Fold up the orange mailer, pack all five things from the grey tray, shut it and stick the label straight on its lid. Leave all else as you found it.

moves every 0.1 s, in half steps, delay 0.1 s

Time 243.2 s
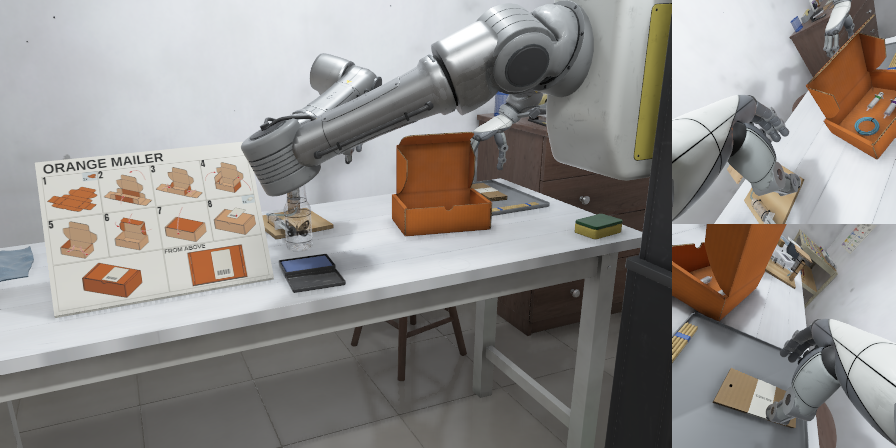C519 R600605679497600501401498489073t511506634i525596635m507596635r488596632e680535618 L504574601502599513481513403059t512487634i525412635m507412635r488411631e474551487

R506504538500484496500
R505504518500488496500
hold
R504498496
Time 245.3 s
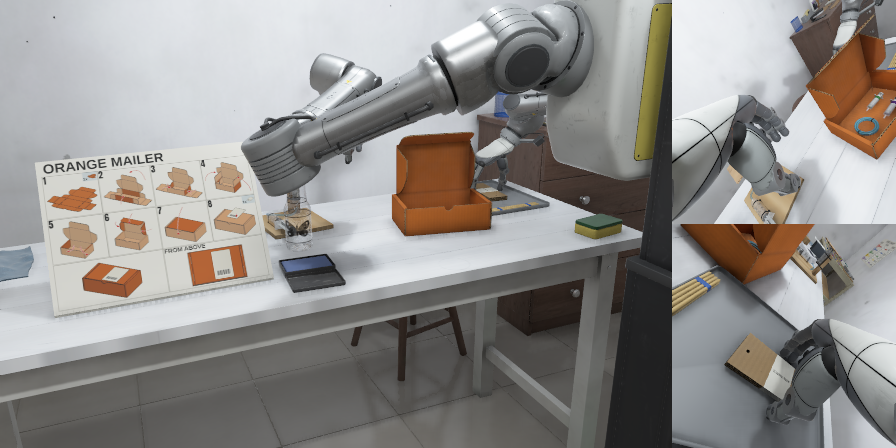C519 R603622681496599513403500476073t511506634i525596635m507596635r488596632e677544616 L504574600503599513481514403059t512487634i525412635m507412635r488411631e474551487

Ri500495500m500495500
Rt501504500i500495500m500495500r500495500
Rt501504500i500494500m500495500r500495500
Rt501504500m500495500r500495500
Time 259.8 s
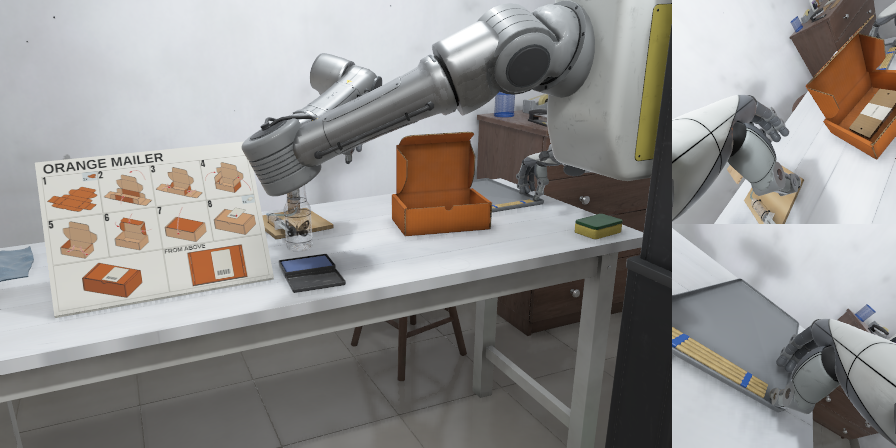C519 R628621660494598518466481592033t515526634i525575635m507576635r489576631e715578580 L504574600502599513481513403059t512487634i525412635m507412635r488411631e474551487

R477500503
R471500514
R470500520
R470500520
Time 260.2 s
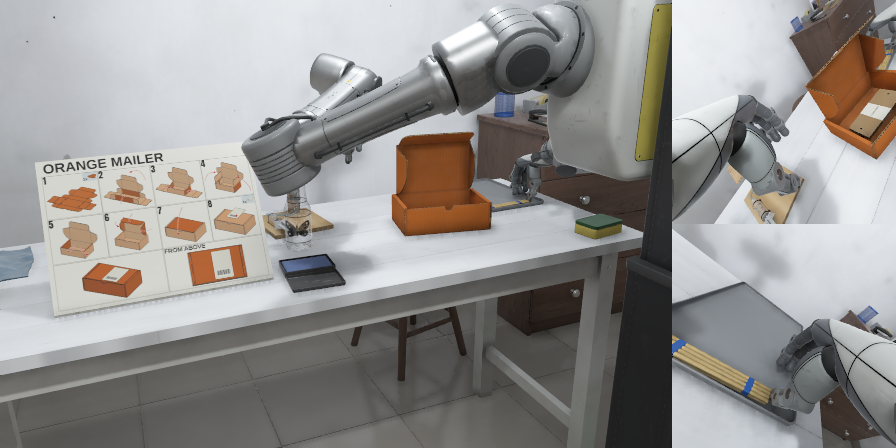C519 R623621662494598518466481592033t515526634i525575635m507576635r489576631e711579582 L504574600502599513481514403059t512487634i525412635m507412635r488411631e474551488

R470500520t500499501
R471496514500498500500
R476476497496492497500
R479454477491486496500
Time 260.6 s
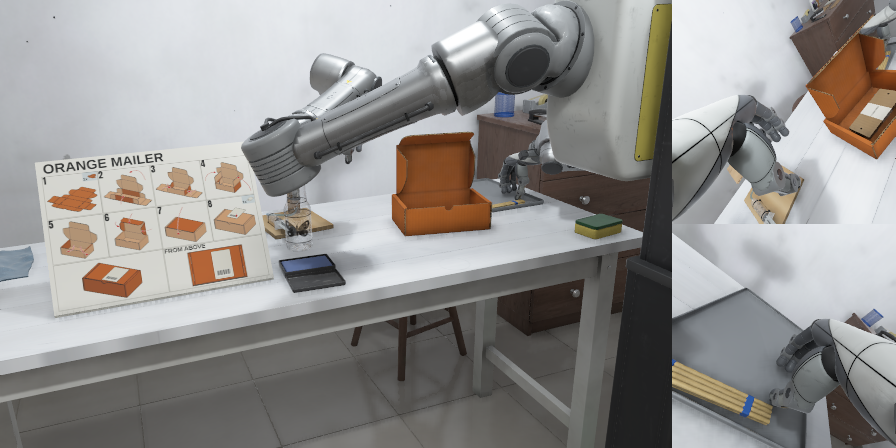C519 R616619665494599516464483592034t514525635i525575635m507576635r489576631e704578587 L504574601502599513481513403059t512487634i525412635m507412635r488411631e474551487

R477454463487480493500e505462536
R473470455485478492500e499464534
R469480455483476493500t500501499
R472482458483478493500
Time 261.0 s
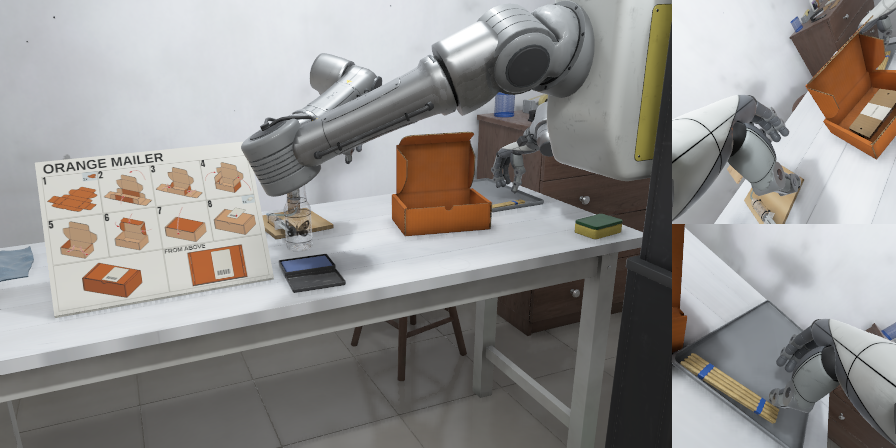C519 R611613657497600507451493587034t514525635i525575635m507576635r489576631e704573592 L504574600502599513481514403059t512487634i525412635m507412635r488411631e474551487

R484488472488486495500
hold
R501498497
hold
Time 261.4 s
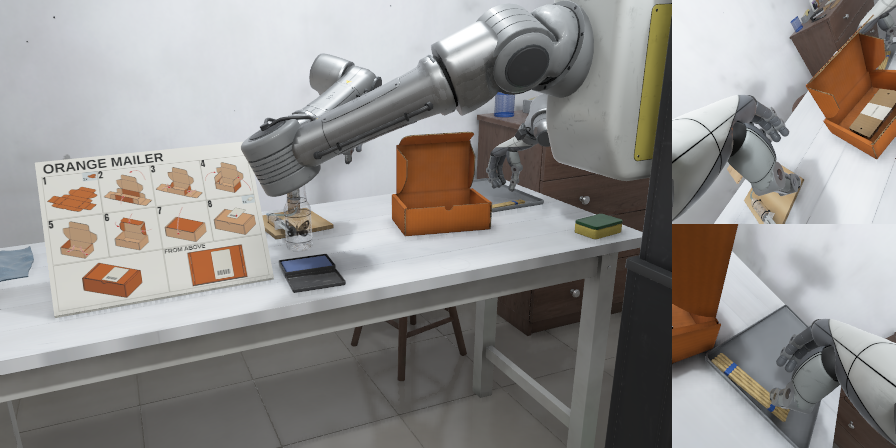C519 R608611653500600500444500583033t515526634i525575635m507576635r489576631e703569596 L504574600503599513481514403059t512487634i525412635m507412635r488411631e474551487

hold
hold
hold
R502496499
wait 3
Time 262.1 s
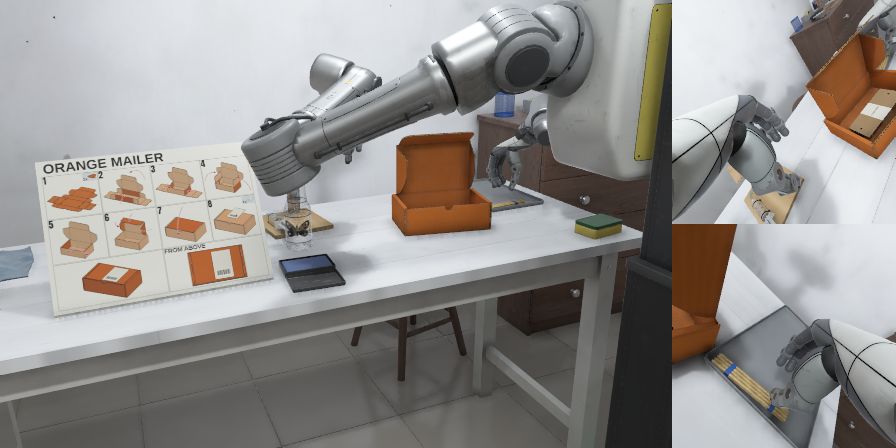C519 R608611653500600500444500583033t515526634i525575635m507576635r489576631e703569596 L504574600503599513481513403059t512487634i525412635m507412635r488411631e474551487

R522508504504508503500
R543518510507516505500
R550530511509518504500
R547538510508516503500
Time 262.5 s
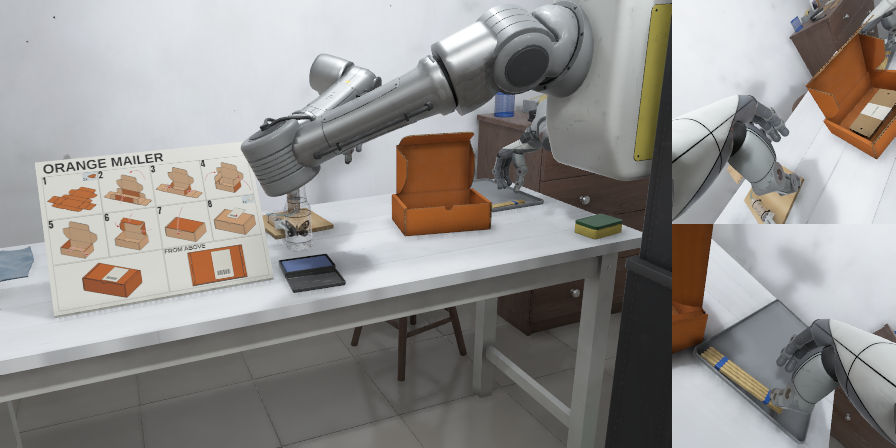C519 R614615655498600504452495587033t515526634i525575635m507576635r489576631e707573591 L504574600503599513481514403059t512487634i525412635m507412635r488411631e474551487

R530534505505510502500
R510526502
R498516505
R494506510500496500500
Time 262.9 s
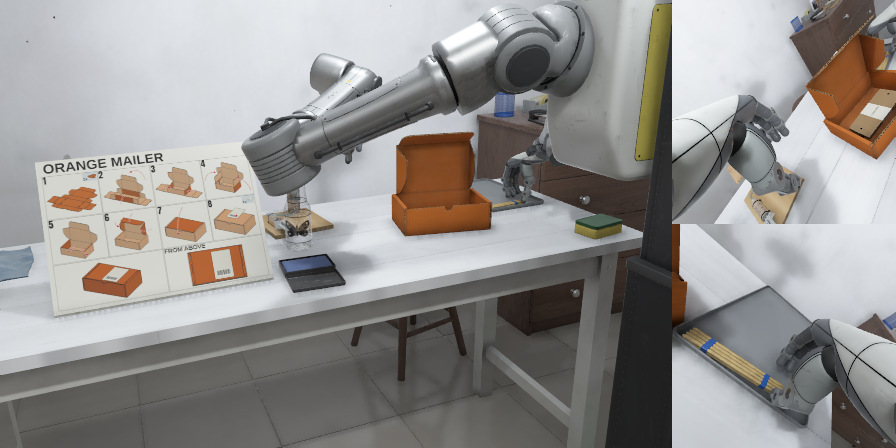C519 R618621656497600506455493589033t515526634i525575635m507576635r489576631e708576587 L504574600502599513481513403059t512487634i525412635m507412635r488411631e474551487

R491500518501492502500
R489498523501490502500
R488500526500488500500
R487500522500488500500
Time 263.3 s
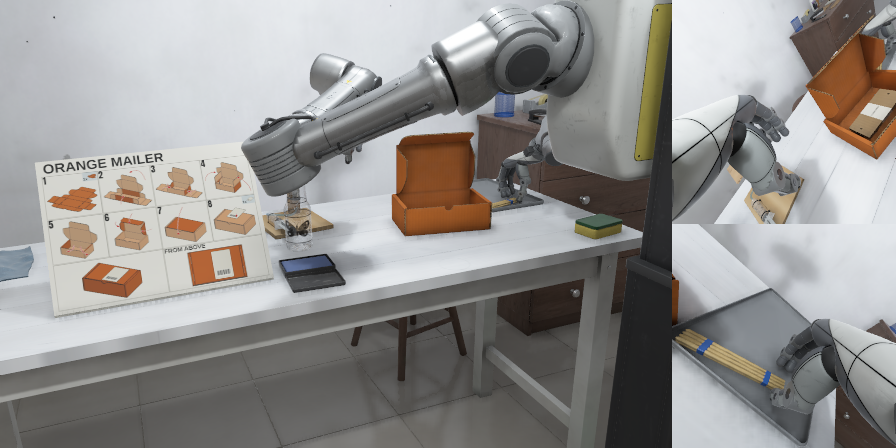C519 R615621661497600506449493586033t515526634i525575635m507576635r489576631e706574591 L504574600502599513481514403059t512487634i525412635m507412635r488411631e474551487

R479498502499490498500
R470498477497492499500e482496513
R465498466497492499500
R468500467496492497500
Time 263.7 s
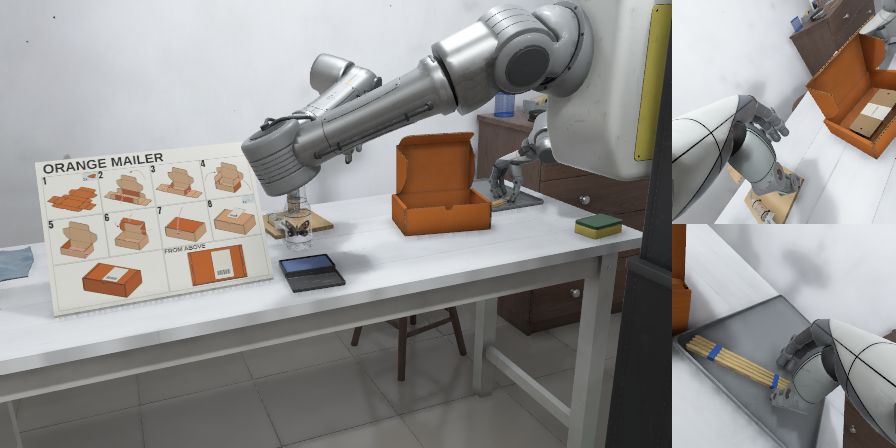C519 R609621659497600504443495582033t515526634i525575635m507576635r489576631e703573593 L504574600503599513481513403059t512487634i525412635m507412635r488411631e474551487

R466500468496492497500
R467498470496494497500
R481498480497496499500
hold
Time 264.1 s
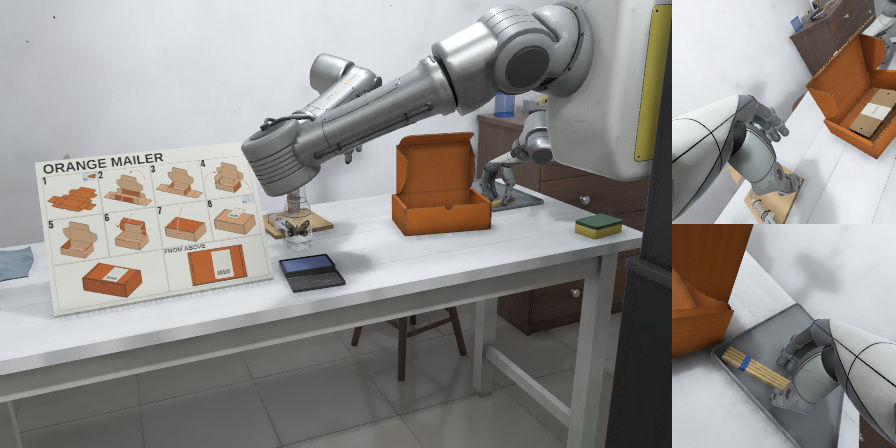C519 R603622653499600502440498580033t515526634i525575635m507576635r489576631e699573594 L504574600503599513481513403059t512487634i525412635m507412635r488411631e474551487

hold
hold
hold
R501502497499496498500m500499500r500499500
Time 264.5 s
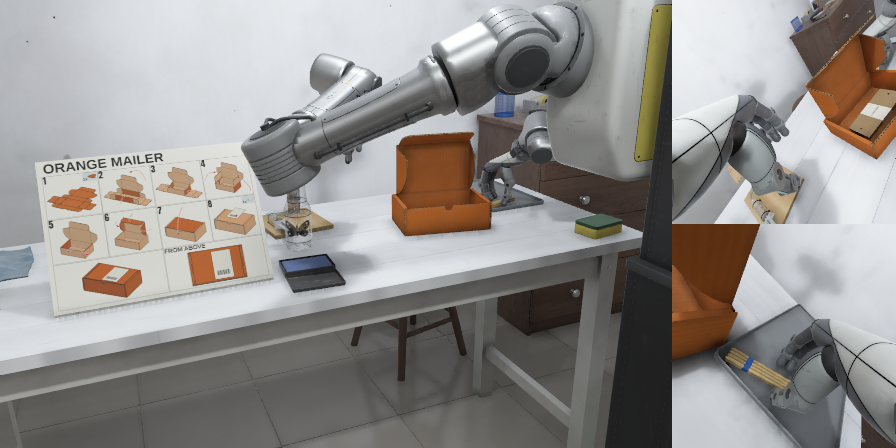C519 R603622653499600502439498580033t515526634i525575635m507576635r489576631e699573594 L504574600502599513481514403059t512487634i525412635m507412635r488411631e474551487

R502504495496492497500t501504500i500496500m500495500r500495500
hold
Ri500496500m500495500r500495500
Rt500503500i500496500m500495500r500495500
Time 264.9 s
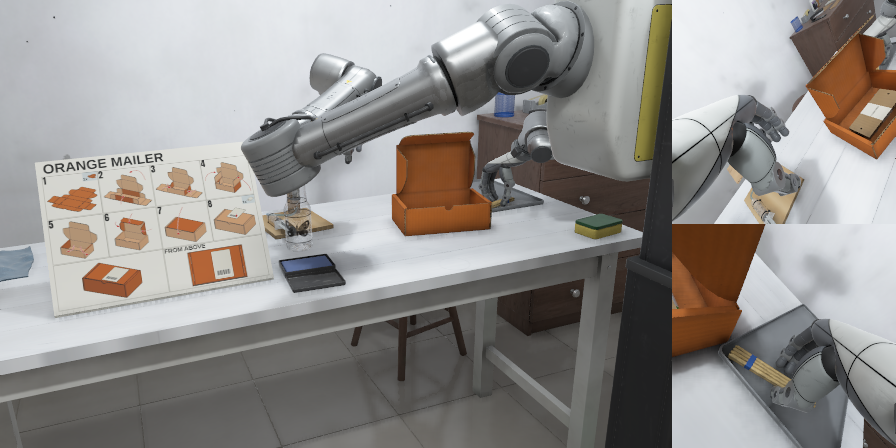C519 R603622652500600500437500577026t515529634i525572635m507570635r489571631e699572595 L504574600502599513481514403059t512487634i525412635m507412635r488411631e474551487

Ri500496500m500495500r500495500
Rt500503500i500496500m500495500r500495500
Rt501503500i500496500m500495500r500495500
Rt501504500i500496500m500495500r500495500
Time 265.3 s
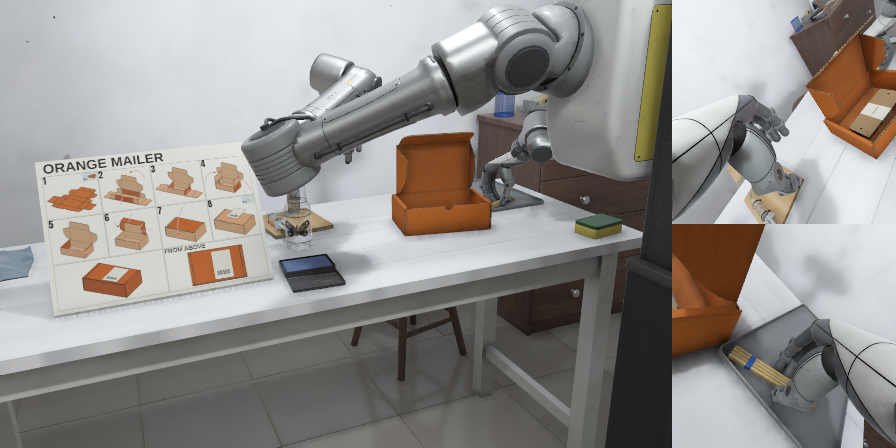C519 R603622652500600500437500577019t515530634i525567635m507565635r489565631e699572595 L504574600503599513481514403059t512487634i525412635m507412635r488411631e474551487

Rt500499500i500496500m500501500r500495500
Ri500496500m500501500r500495500
Ri500495500r499500500
R502500499t501506499i500499499m500498499r500499499
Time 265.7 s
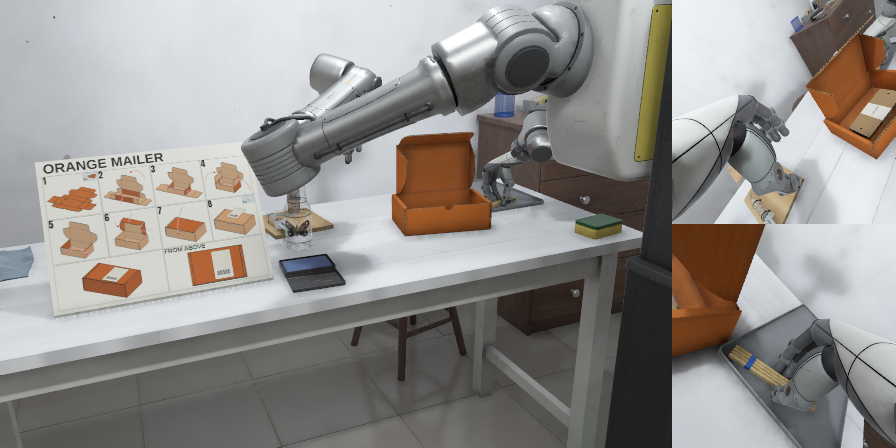C519 R603622652500600500436500577019t515529634i525563635m507565635r489561632e699572595 L504574600503599513481514403059t512487634i525412635m507412635r488411631e474551487

R502488499t501514497i499497498m500496498r500498499
R503468496t502519495i499494497m500495498
R499434489503502501500t502518495i499491497
R495412473504504503500t501517495m499495498r500497499
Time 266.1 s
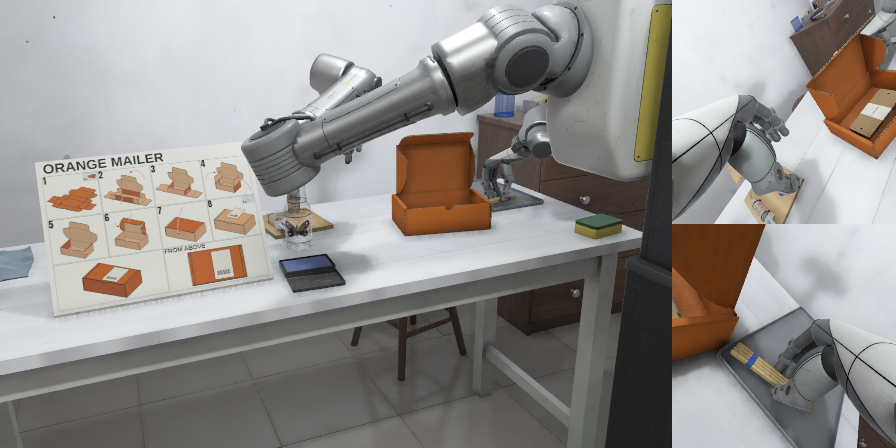C519 R603615652500600501437499578015t516532634i525564635m507564635r489560631e700570596 L504574601503599513481513403059t512487634i525412635m507412635r488411631e474551487

R490418445506508504500t501516496m499494498e504492504
R485436418509512504500t501516496i498490497
R483452403510514506500t501516495r500499500
R480460398510516506500t501516495m500494497
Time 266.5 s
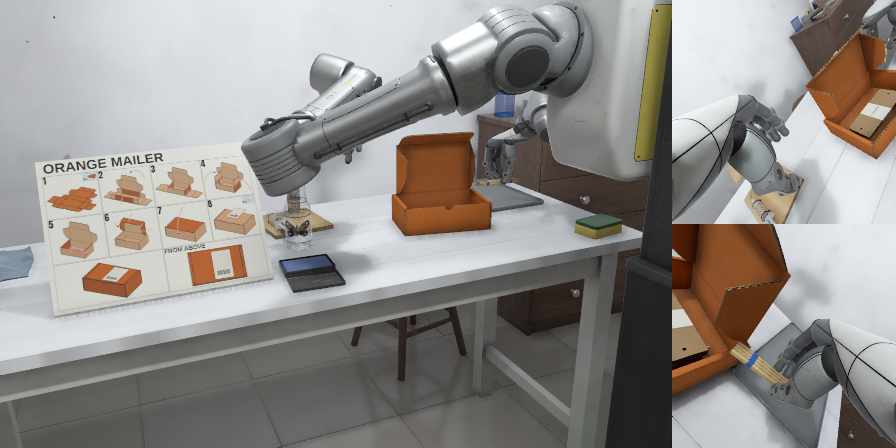C519 R599601637496600507444492582015t516532634i525564635m506564636r489559631e701573594 L504574600503599513481513403059t512487634i525412635m507412635r488411631e474551487

R478470395510516506500t501516495
R477476393513516507500t501516495
R476484391513516507500t501516495e448548464
R469488395510518506500t501516495e433546464
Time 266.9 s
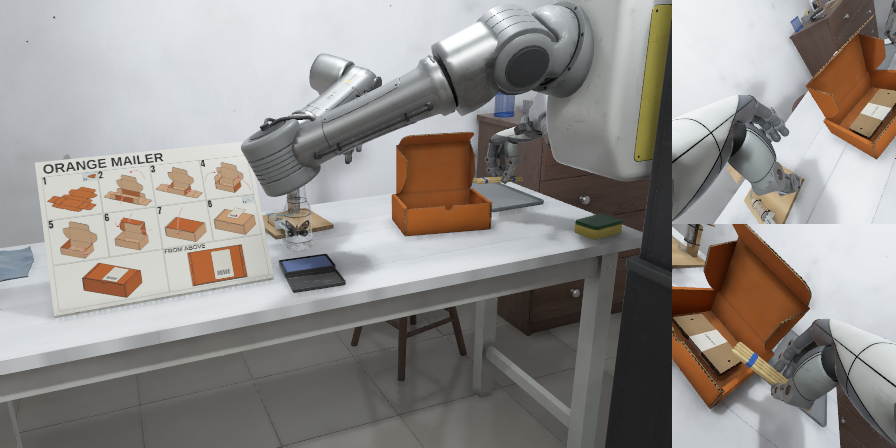C519 R595596618492598516453482587015t516532634i525564635m507564635r489559631e695581588 L504574600503599513481513403059t512487634i525412635m507412635r488411631e474551487

R446492420509522504500t501516495e400542470
R419494447508524503500t501516495e372530477
R401496476505526502500t501516495e360514485
R395500497505526502500t501516495e364498488
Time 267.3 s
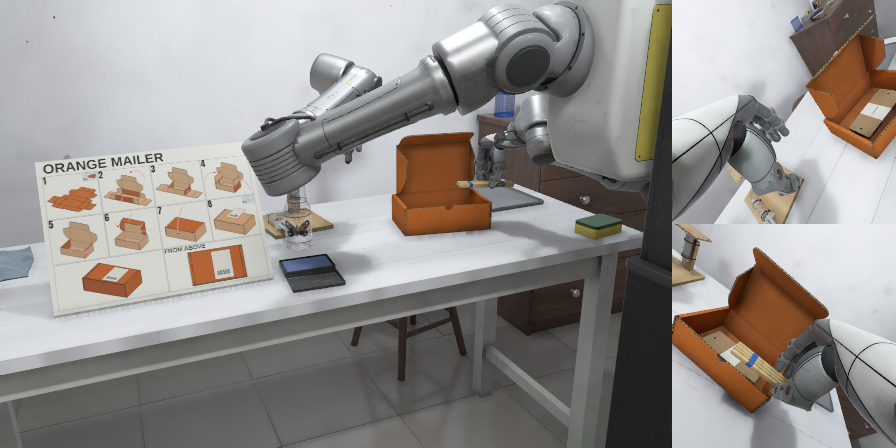C519 R579594603492597524471475592015t516532634i525564635m507564635r489559631e668590581 L504574600502599513481513403059t512487634i525412635m507412635r488411631e474551488

R402504518505524502500t501516495e384488491
R412512535505520502500t501516495e406480496
R440534555503512501500t501516495e450484503
R468556565498504501500t501516495e488490508
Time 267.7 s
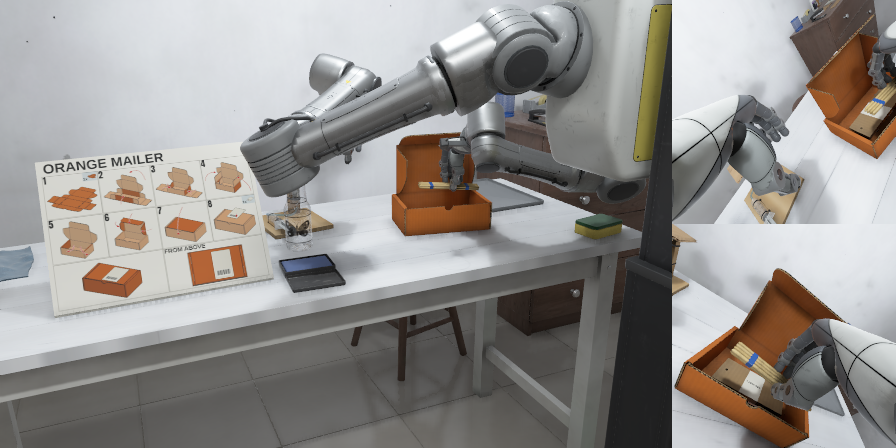C519 R560598611497596528485472595015t516532634i525564635m507564635r489559631e648587580 L504574600502599513481514403059t512487634i525412635m507412635r488411631e474551488

R490564552484502499500t500516495e504498504
R500560531470500499500t500516495e502500499
R505542515465500497500t500516495
R508524507467500497500t500516495
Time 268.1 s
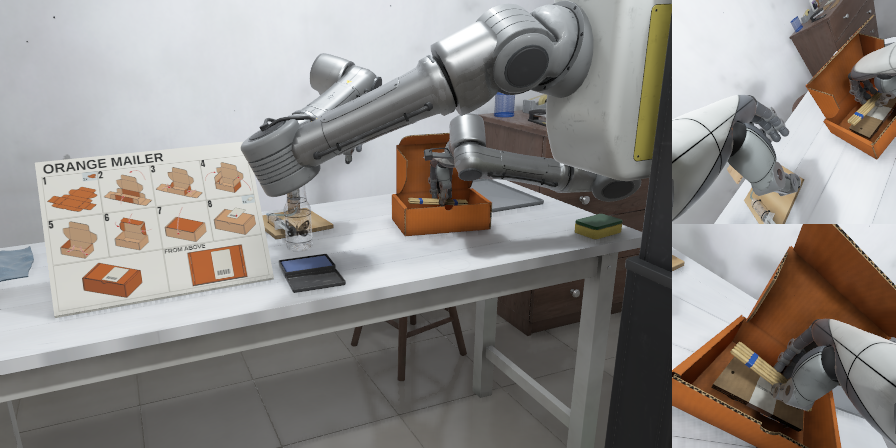C519 R558610618499599513486487598015t516532634i525564635m507564635r489559631e648586580 L504574600502599513481513403059t512487634i525412635m507412635r488411631e474551488

R505518502479498497500t500516495m500493497
R504520498t500516495
R504514498498500501500t500516495
Rt500516495
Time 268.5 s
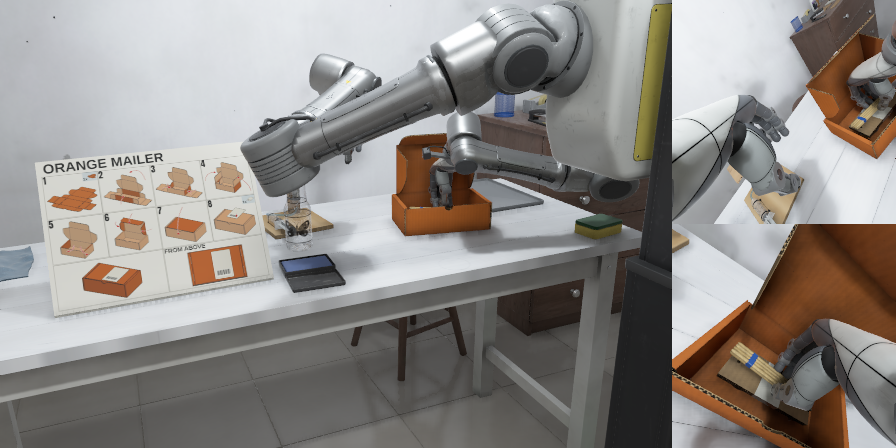C519 R559615618500600500485500599015t516532634i525564635m507563635r489559631e648587580 L504574600503599513481514403059t512487634i525412635m507412635r488411631e474551488

Rt500516495m499494497r500501500
Rt500516495
Rt500516495r500501501
Rt500508498i499495498m500497499r500500501
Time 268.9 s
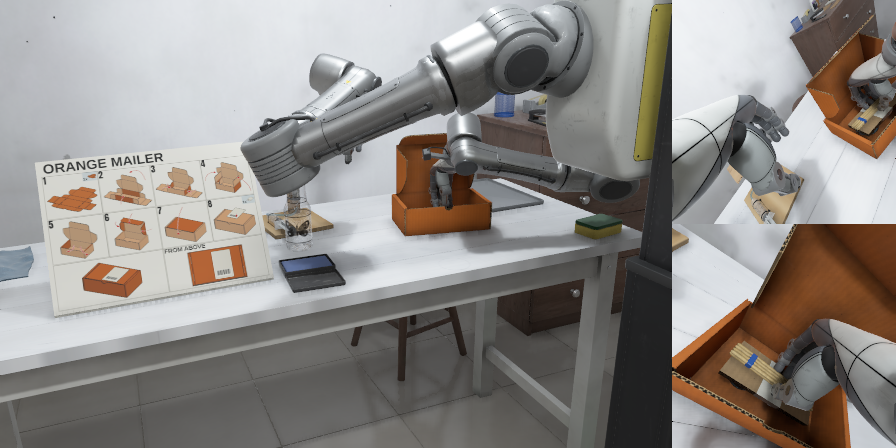C519 R559615618500600500485500599015t516532634i525564635m506563635r489559630e648587579 L504574600503599513481514403059t512487634i525412635m507412635r488411631e474551488

Rt500499500i500499500m501500500r500500501
Ri500501500m500501500r500501500
Rm500501500
Rt500499500i500502500m500502500r500502499
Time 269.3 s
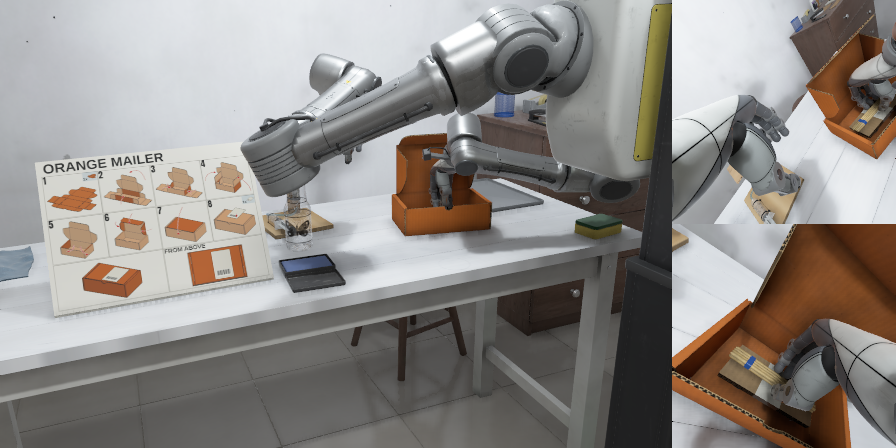C519 R559615618500600500485500599017t515531634i525564635m507564635r489559631e648587579 L504574600503599513481514403059t512487634i525412635m507412635r488411631e474551488

Rt500498500i500502500m500502500r500502500
Rt499495500i500506500m500505500r500506500
Rt499495500i500508500m500508500r500510501
Rt500497500m500507500r500512501
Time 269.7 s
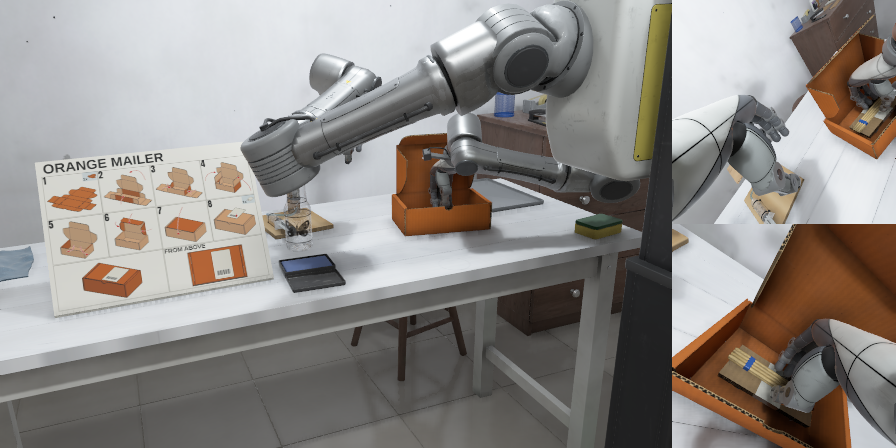C519 R559615618500600500485500599027t515527634i525570635m507570635r489566631e648587579 L504574600503599513481514403059t512487634i525412635m507412635r488411631e474551488

Rt500501500
hold
hold
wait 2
R503480496514500502500t500499500i500502500m500501500r500501500 L508492512494496501500t501497500i500503500m500503500r500503500
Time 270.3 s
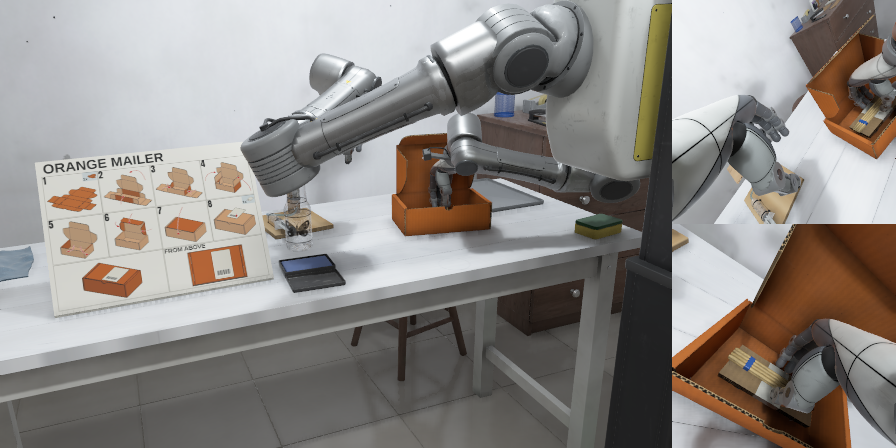C519 R559615618500600500485500599029t515528634i525573635m507574635r489574632e648587579 L504574600503599513481514403059t512487634i525412635m507412635r488411631e474551488

R502462495530500505500 L514486527489492501500t501493500i500507500m500507500r500507500
R504450491537500506500i500501500m500501500 L517482534487492500500t502490500i500510500m500510500r500510500
R506444481536500504500e505496511 L517482534487492500500t502489500i500510500m500510500r500511500
R508434458526500503500e496496506 L516480532487490502500t500491499i500505500m500502500r500506500
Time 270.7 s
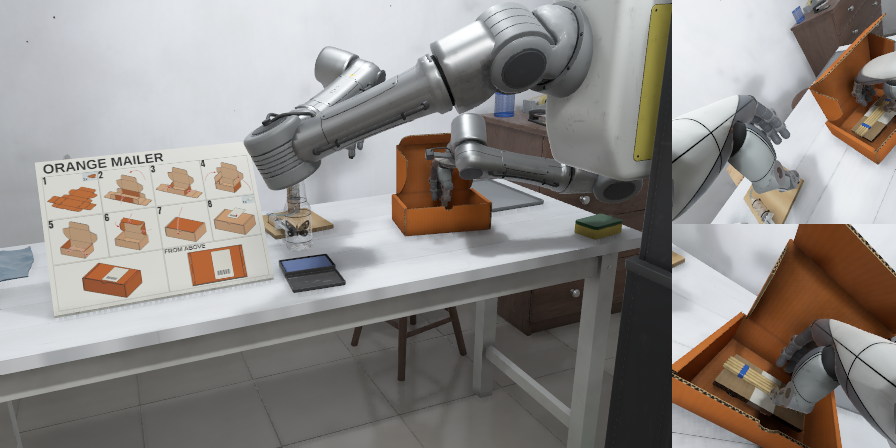C519 R559607617497598520486479597031t515527634i525575635m507575635r489575632e650587580 L506572606502600505486506401042t514479634i525421635m507421635r489420631e475549500

R512432436515498499500e487498497 L515482530487490502500t500502500i500499500m500501500r500501500
R517448436512490492500 L514482531487490502500t500502500i500501500m500502500r500501500
R519470450512484483500 L514482533487490500500t500501500i500501500m500501500
R521486471515480477500 L517482534487492500500t501482496i499510498m500504499
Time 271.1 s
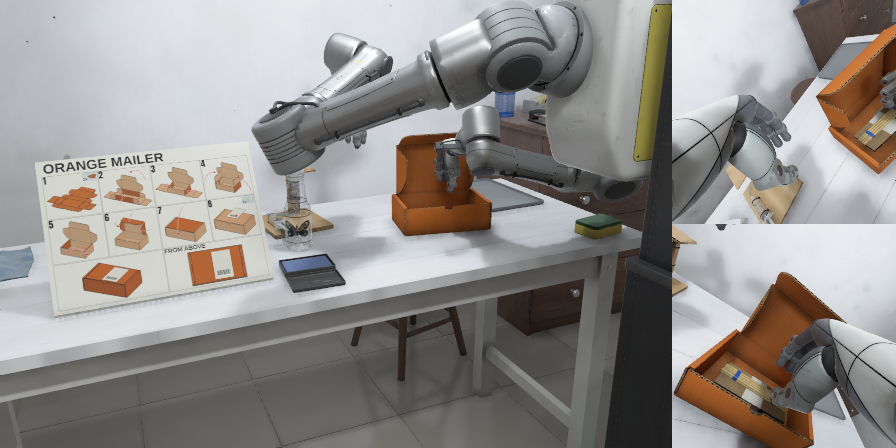C519 R562595606498594533480467592032t515527634i525575635m507575635r489575632e649586581 L508569612502600495494496400036t514476634i525424635m507424635r489424631e477546513

R520494486519478475500 L516484532487492502500t500500501i500501500m500501500
R520498490519478475500 L516484532487490502500t499503501
R520498490519480475500e514478533 L514482531489490501500t499506502i501497501
R520496490520478477500 L515482530489492501500
